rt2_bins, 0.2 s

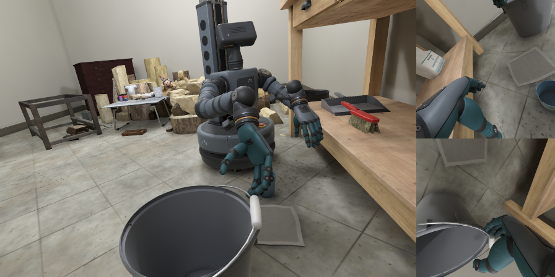R 589 -538 310, 22 -89 -40, 54 46 -71, 66, tips 15 6 125, 21 88 126, 4 88 125, -12 88 122, -27 90 109. L 463 -61 237, 2 2 -100, -84 55 0, 96, tips 15 12 123, 21 -106 124, 4 -106 125, -13 -107 122, -28 -104 102. Camera 918 -832 569, -78 54 -32, 60 79 -12

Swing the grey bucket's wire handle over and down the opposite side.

0 130 132 107 123 133 128 80 128 128 128 128 128 128 128 128 128 128 128 128 128 128 128 128 128 128 128 128 128 0 128 128 128 128 128 128 128 128 128 128 128 128 128 128 128
